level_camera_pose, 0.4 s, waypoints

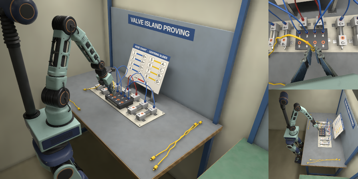R -151 762 1350, 26 90 36, 80 0 -59, 16. Base. Camera 899, 1 48 88, 100 -2 0
R462691588526590536580500441016 B500500500

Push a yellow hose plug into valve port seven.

R469693593546579541567500426001
